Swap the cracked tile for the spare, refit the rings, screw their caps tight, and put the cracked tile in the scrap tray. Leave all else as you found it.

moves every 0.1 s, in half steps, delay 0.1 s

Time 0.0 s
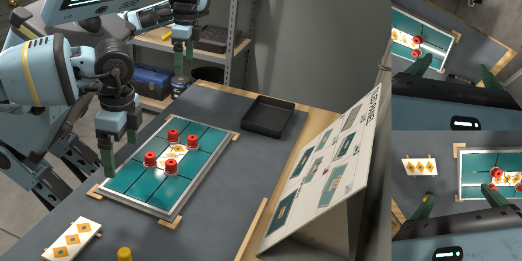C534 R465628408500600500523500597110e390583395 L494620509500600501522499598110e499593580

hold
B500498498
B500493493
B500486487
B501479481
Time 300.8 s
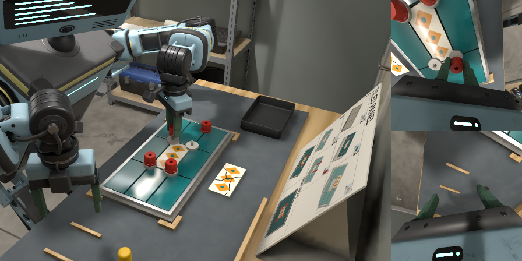C534 R444641381500600500599500517090e372604360 L488654472500600500432500574030e507606547

L502508500502380500500e498486500
L502508500500382500500e496480503
L502508500500380500500e496482503
L502508502500380500500e496486501
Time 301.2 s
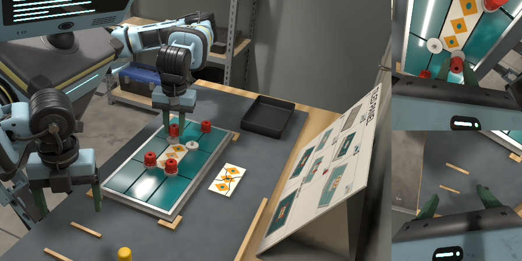C534 R444641381500600500599500517090e372603360 L489654472500600500400500495030e506602547

L502508500502382500500e494480501
L502508500500382500500
L502508500500380500500
L502508500500380500500
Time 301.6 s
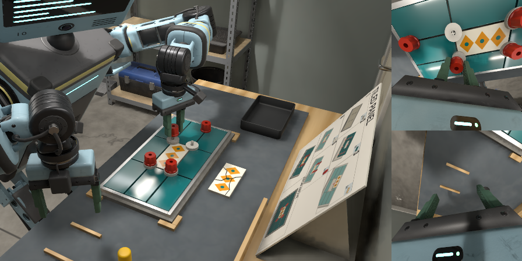C534 R444641381500600500599500517090e372603360 L488654472500600500440500420030e505598547

L502508500502382500500e491474498
L502506500502382500500
L502506500500382500500
L502506500500382500500
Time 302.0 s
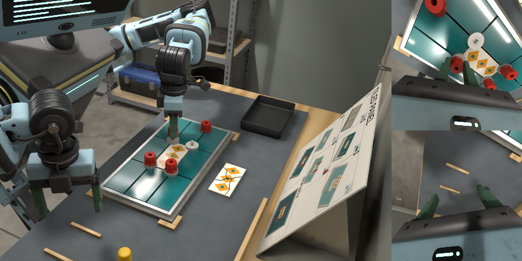C534 R444641381500600500599500517090e372603360 L489654472500600500523500403030e503593547

L502506500500380500500
L502504500500388500500e489476498
L502498500500432500500
L502490500500474500500
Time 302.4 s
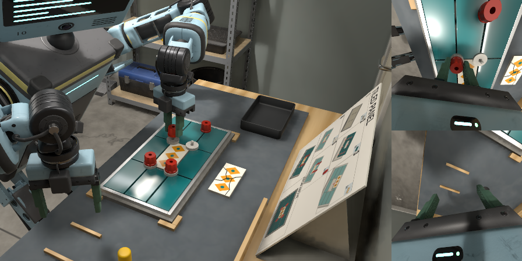C534 R444641381500600500599500517090e372603360 L489654472500600501583500445030e501588547

L500484500
L500482500
L500488500
hold
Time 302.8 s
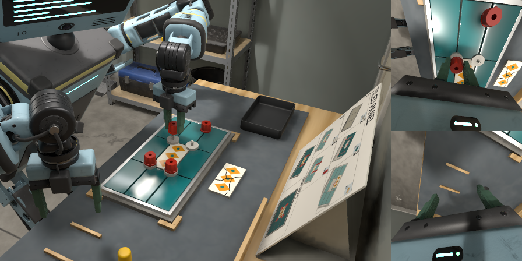C534 R444641381500600500599500517090e372603360 L489651472500600500584500446030e501587548

hold
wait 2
L500506500
L498512500
L498516500
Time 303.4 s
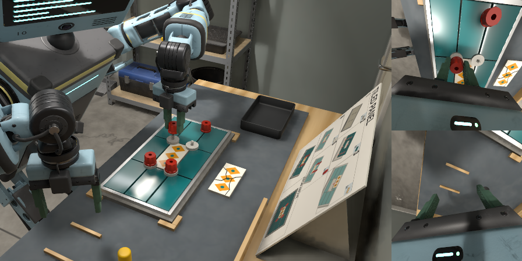C534 R444641381500600500599500517090e372603360 L489652472500600500584500446030e501588548

L500514500
hold
hold
hold
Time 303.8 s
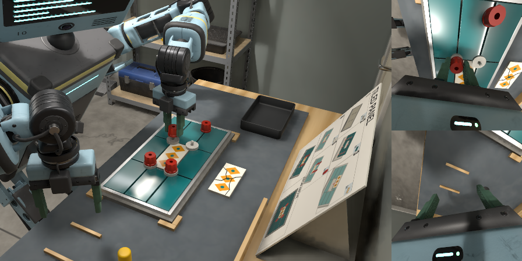C534 R444641381500600500599500517090e372603360 L489654472500600500584500445030e501588547

L500504500
L500506500
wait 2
L500506502502550500500
L500506502502598500500e508518500
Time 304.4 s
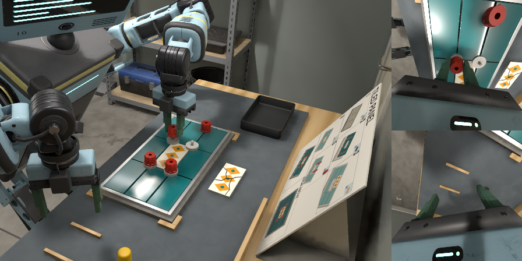C534 R444641381500600500599500517090e372603360 L489654472500600500581500442030e502590547

L500506502502616502500
L500506502502618502500
L500506502500620500500
L500506500500620500500
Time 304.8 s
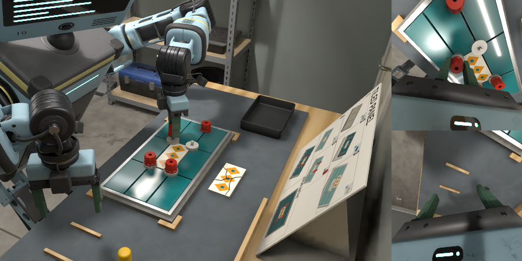C534 R444641381500600500599500517090e372603360 L489654472500600501510500401030e504595548

L498506500502620500500e507522496
L498508502502620500500
L500508502502620500500
L500508502502620500500e506520499
